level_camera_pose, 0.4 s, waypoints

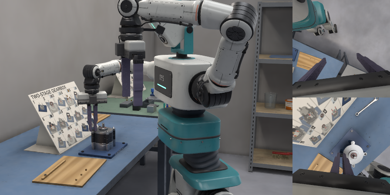R -243 487 1707, 0 100 0, 97 0 25, 10. L -43 224 1120, 0 100 0, 28 0 -96, 128. Base. Camera 1450, 0 20 98, 100 0 0
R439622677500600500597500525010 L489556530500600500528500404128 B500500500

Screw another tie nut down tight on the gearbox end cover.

R439622677500600500598500521025
